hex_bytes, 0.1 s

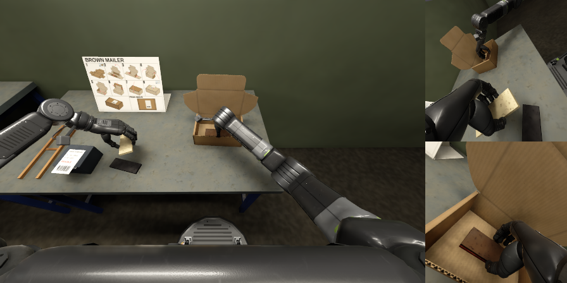R 33 578 498, 0 100 0, 5 0 100, 49, tips 15 15 124, 21 79 125, 4 79 125, -13 78 121, -27 74 109. L -368 487 345, 0 100 -1, -93 0 -37, 44, tips 15 -18 124, 21 -77 125, 4 -78 125, -13 -74 122, -28 -74 109. Base. Head 0 52. Camera 616, 0 81 59, 100 0 0

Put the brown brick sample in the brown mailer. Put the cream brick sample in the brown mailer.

8007F071A8008008005EF7FF7B57FF80083A80080084880080085480080087380082B6E67F97FB807770B0E800800800800800800800800800800800800800800800800800800800800
